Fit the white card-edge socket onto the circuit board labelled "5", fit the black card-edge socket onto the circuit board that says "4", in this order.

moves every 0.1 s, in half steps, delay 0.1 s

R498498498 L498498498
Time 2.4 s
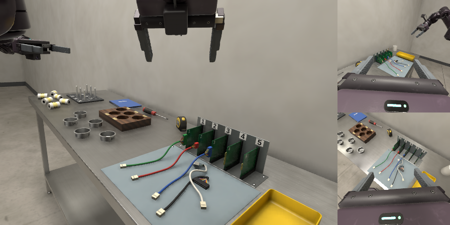C517 R506504351512573567599494488110e481493244 L402506432596507472472501404110e295519388

R498498500
R503500505
R509504514500502498500e514482503
R517506526499504496500e517468508
R523510538499504496500e526460512
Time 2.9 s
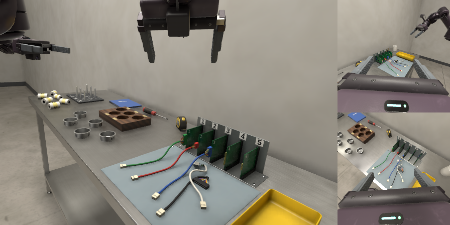C517 R508504355514574566599492487110e484490245 L402506432596507472472501404110e295519388

R524516548501504496500e528458520
R529524557501508496500e535452526
R529532564503510497500e538448535
R528544567502512498500e543450540
R529554566504516501500e545454549
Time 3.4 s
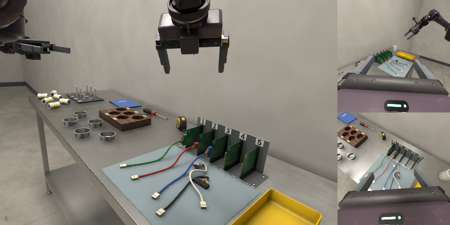C517 R515511370520573565598490481110e491479251 L402506433596507472472501404110e295519388

R525566563506518501500e544460552
R523576554505520503500e542464554
R519586543505522505500e541476556
R518590530505524505500e539486557
R517592516505526505500e535492557
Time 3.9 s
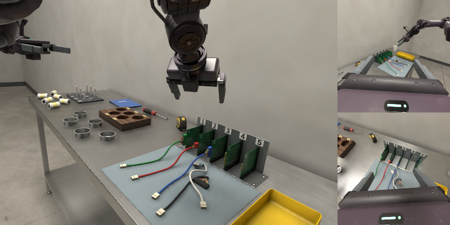C517 R523535386531572563592495461110e505468269 L402506433596507472472501404110e295519388

R514590503503526505500e531498554
R510582492503524505500e525502544
R507570485502522502500e521508535
R506556483502518500500e518512532
R501542486500514500500e514510521
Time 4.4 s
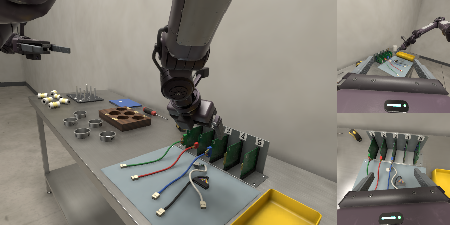C517 R527557385541572556581500442110e511468280 L402506433596507472472501404110e295519388

R500524490500508502500e509508516
R499510494
hold
hold
hold
hold
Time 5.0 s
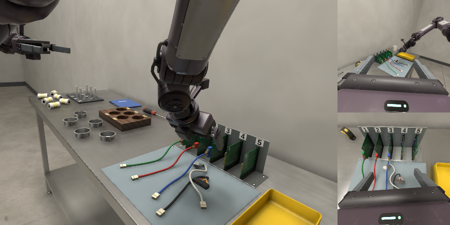C517 R527561384542572555579500439110e512469281 L402506433596507472472501404110e295519388

hold
R497496497
hold
R497496497
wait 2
R500504500500502498460
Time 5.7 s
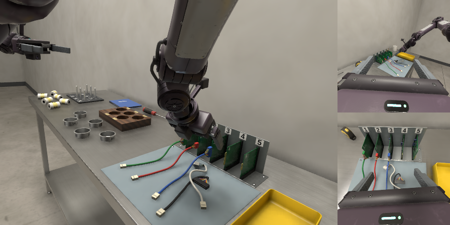C517 R526560384542572555579500439110e511469281 L402506433596507472472501404110e295519388

R502510502500502498460
R505520505500500500460
R508530510
R510538512500500500460
R511544515500500500460
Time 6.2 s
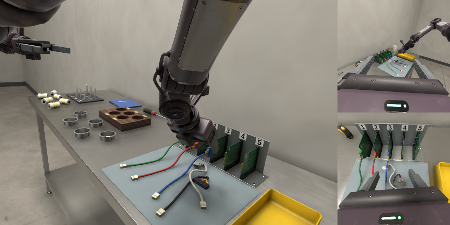C517 R529568386543572554579500438065e514473285 L402506433596507472472501404110e295519388

R511546515500500498460
R511544515502500498466
R511544515
R511540515
R510534512
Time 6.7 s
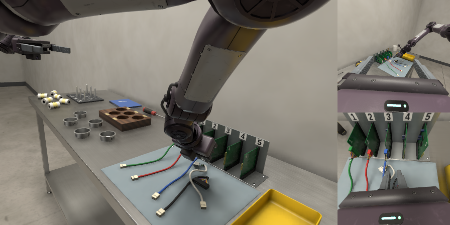C517 R532581391543572555579500438017e518482293 L402506433596507472472501404110e295519388

R507528508
R503518505
R502510502
hold
hold
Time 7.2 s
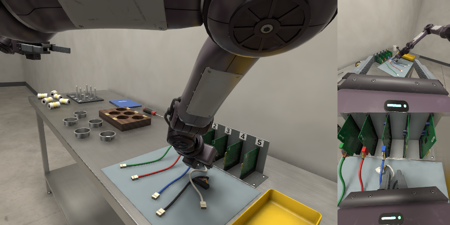C517 R534586393543572555579500438017e518486295 L402506433596507472472501404110e295519388

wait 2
R500500502
R503506505
R504512509
R504518509498500500500
R503520507
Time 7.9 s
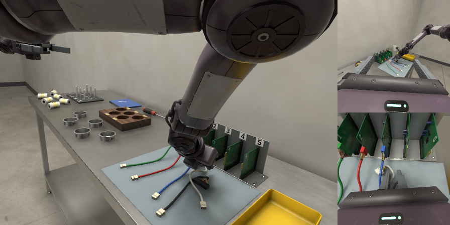C517 R535588394543572555579500438017e519488296 L402506432596507472472501404110e295519388

R501518504
R500512500
R498506498
R497502497
hold
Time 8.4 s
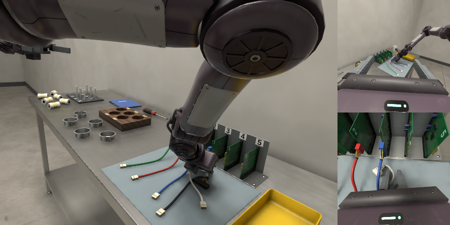C517 R536592395543572554579499438017e519491299 L402506433596507472472501404110e295519388

hold
R498498500500500500496
hold
hold
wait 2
R498498498500500500496
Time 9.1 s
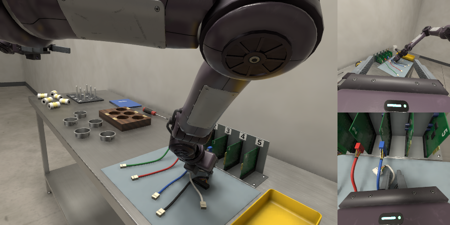C517 R536592395543572554579499438013e519492299 L402506433596507472472501404110e295519388

hold
R498498498500500500497
hold
hold
hold
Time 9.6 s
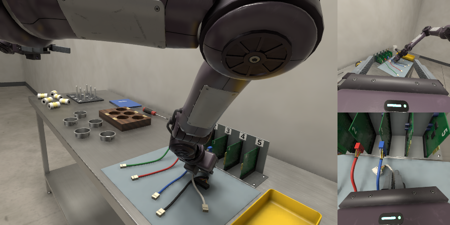C517 R536593395543572554579500438005e519492299 L402506433596507472472501404110e295519388

hold
hold
hold
hold
R498496498
R501496496500496500500
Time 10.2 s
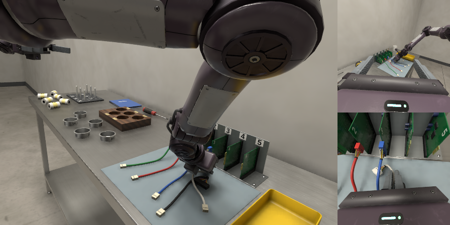C517 R536593395543572554579500438005e519491299 L402506433596507472472501404110e295519388

R506494493500492502500
R511492488498488502500
R514490485498484502500
R516488483498482502500
R516488481498482502500
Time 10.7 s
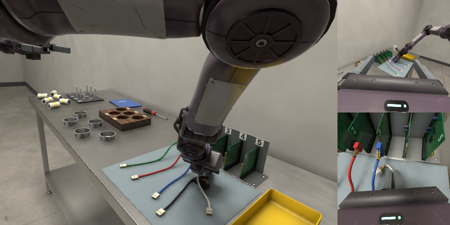C517 R538591393537574557584500446005e519488296 L402506433596507472472501404110e295519388

R516490483495482503500
R518492483495480503500
R519496486496478501500
R519502486496476501500
R519504488495474503500
